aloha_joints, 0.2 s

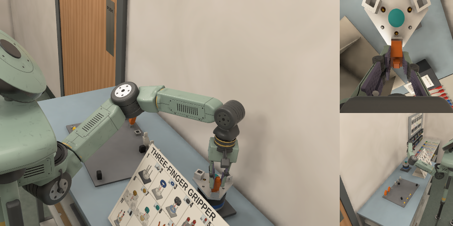R joints -22 116 80 86 65 101 56, 696 -230 183, 1 0 -100, 82 -57 1, 21. Torso joints 616. Base. Camera -15 -936 1014, 49 70 -52, 84 -53 9
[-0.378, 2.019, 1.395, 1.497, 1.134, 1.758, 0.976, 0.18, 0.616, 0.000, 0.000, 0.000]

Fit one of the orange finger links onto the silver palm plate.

[-0.380, 2.011, 1.399, 1.508, 1.140, 1.749, 0.976, 0.09, 0.616, 0.000, 0.000, 0.000]
